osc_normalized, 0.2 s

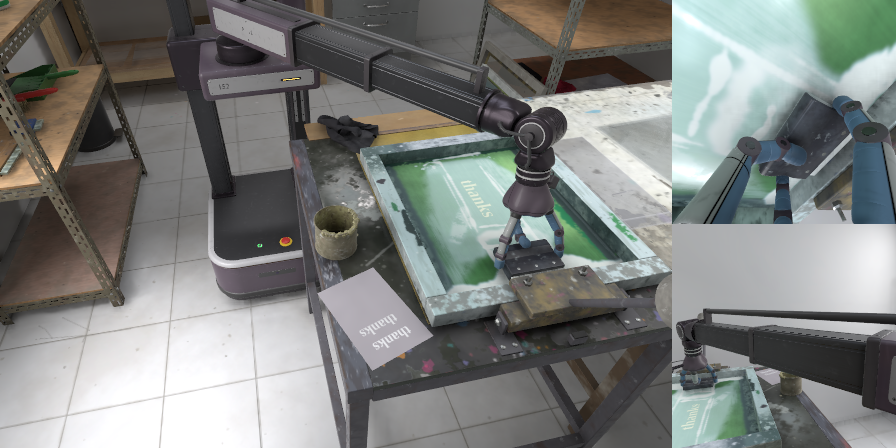R 860 504 16, 22 0 -98, 98 0 22, 89, tips 0 17 122, 62 33 150, -62 34 150. Camera 1415 21 678, -72 13 -68, 20 98 -2

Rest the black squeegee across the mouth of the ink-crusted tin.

[-0.001, 0.000, 0.118, 0.000, 0.000, 0.000, -0.05, 0.000, 0.000, 0.000, 0.000, 0.000, 0.000, 0.000, 0.000, 0.000]
